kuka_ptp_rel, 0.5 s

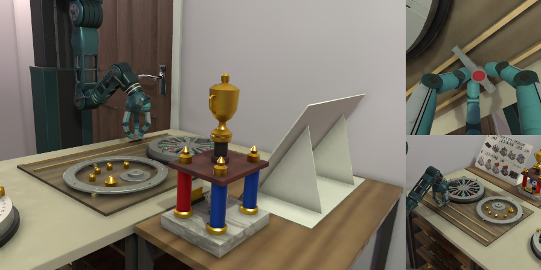R joints 2 -9 136 13 -89 159, 361 7 49, 2 -5 -100, -93 -37 0, 18, tips 0 -12 153, 23 14 154, -11 6 153. Torso joints 637. Base. Camera 1260 -828 353, -56 79 -24, 81 59 5

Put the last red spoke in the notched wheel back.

PTP_REL {A1 -14.74, A2 5.11, A3 2.45, A4 -5.47, A5 -11.50, A6 -33.41}
GRIP(2.9)
